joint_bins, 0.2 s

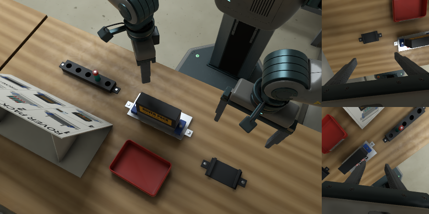R joints 114 39 -99 116 -70 88 -60, 514 -166 166, 0 -1 -100, -71 -71 1, 64. L joints 110 36 -89 105 109 -98 71, 556 161 207, 0 0 -100, 0 -100 0, 128. Torso joints 551. Camera 884 107 879, -37 -21 -91, -51 86 1

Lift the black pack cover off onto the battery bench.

126 118 125 120 126 124 159 128 128 128 128 128 128 128 128 255 128
